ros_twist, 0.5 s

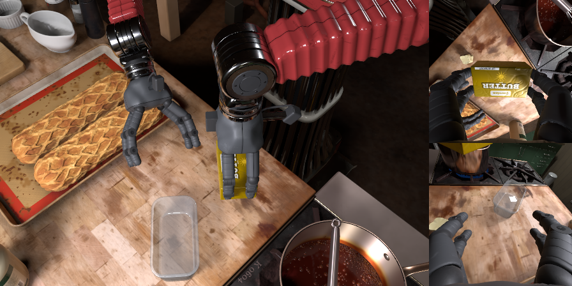R 638 89 110, 33 75 -57, 94 -24 23, 114, tips 18 -65 147, 18 65 147, -18 65 147, -18 -65 147. L 601 249 206, 0 1 -100, 64 76 0, 95, tips 18 56 147, 18 -54 147, -18 -54 147, -18 56 146. Camera 890 488 810, -40 -40 -82, -72 70 1

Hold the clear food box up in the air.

right_twist: {linear: {x: 0.043, y: 0.090, z: -0.062}, angular: {x: 0.44, y: 0.21, z: -0.65}}
right_gripper: {position: 0.114}
right_thumb: {thumb_x: 0.000, thumb_y: 0.000, thumb_z: 0.000}
right_index: {index_x: 0.000, index_y: 0.000, index_z: 0.000}
right_middle: {middle_x: 0.000, middle_y: 0.000, middle_z: 0.000}
right_ring: {ring_x: 0.000, ring_y: 0.000, ring_z: 0.000}
left_twist: {linear: {x: 0.000, y: 0.000, z: 0.000}, angular: {x: 0.00, y: 0.00, z: 0.00}}
left_gripper: {position: 0.080}
left_thumb: {thumb_x: 0.000, thumb_y: 0.000, thumb_z: 0.000}
left_index: {index_x: 0.000, index_y: 0.000, index_z: 0.000}
left_middle: {middle_x: 0.000, middle_y: 0.000, middle_z: 0.000}
left_ring: {ring_x: 0.000, ring_y: 0.000, ring_z: 0.000}
